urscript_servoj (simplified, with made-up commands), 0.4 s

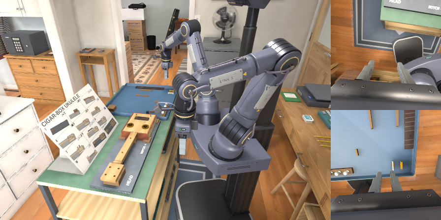R joints 20 14 -50 92 3 61 -48, 227 -578 1006, 0 1 -100, -34 -94 -1, 21. L joints 35 -11 26 109 -16 79 -23, 299 326 1117, 0 0 -100, -30 -96 0, 58. Torso joints 523. Base. Camera 436 897 1606, -11 -85 -51, -99 14 -2
right: servoj([0.3471, 0.2415, -0.8644, 1.6096, 0.0552, 1.0650, -0.8449])
right: rq_move(206)
left: servoj([0.6029, -0.1910, 0.4524, 1.8943, -0.2744, 1.3787, -0.4076])
left: rq_move(120)
set_torso([0.523])
set_base([0.000, 0.000, 0.0000])

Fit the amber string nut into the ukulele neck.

right: servoj([0.6620, 0.4586, -0.8202, 1.5515, 0.3155, 0.9417, -1.1728])
set_base([0.000, 0.000, -0.0001])
